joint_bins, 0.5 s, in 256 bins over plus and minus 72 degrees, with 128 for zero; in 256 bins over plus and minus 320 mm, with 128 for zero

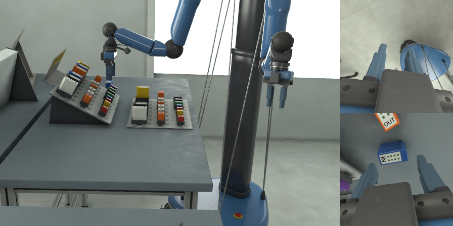R joints 44 8 104 0 -112 9, 366 -488 82, 0 0 -100, -80 -60 0, 72. L joints 31 -6 131 0 -114 -25, 360 384 143, 17 10 -98, 12 -99 -8, 36. Torso joints 766. Base. Camera 1663 950 588, -73 -59 -34, -64 77 4

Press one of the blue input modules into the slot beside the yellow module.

127 128 116 128 140 129 87 128 128 128 128 128 128 97 128 128 128 128
